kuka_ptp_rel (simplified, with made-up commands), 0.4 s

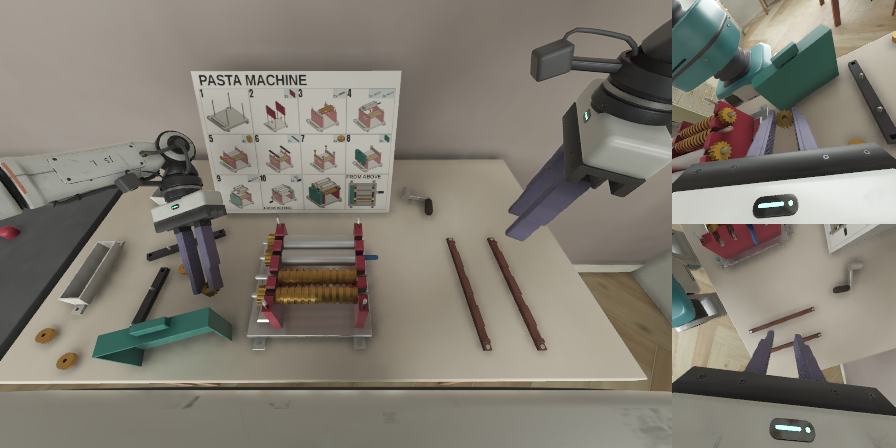R joints 126 63 -108 122 111 -95 -5, 360 -270 218, 0 -1 -100, 88 -48 0, 37. L joints 80 45 -101 78 -51 107 22, 323 241 66, -78 -25 -58, -1 92 -39, 29. Torso joints 384. Base. Head 0 53. Camera 144 0 494, 60 0 -80, 0 -100 0

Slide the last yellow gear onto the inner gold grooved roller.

R: PTP_REL {A1 0.06, A2 -0.01, A3 0.03, A4 -0.06, A5 0.07, A6 -0.07, A7 -0.03}
L: PTP_REL {A1 -7.16, A2 -0.12, A3 5.56, A4 -6.65, A5 10.02, A6 2.12, A7 -20.55}
L: GRIP(0.5)
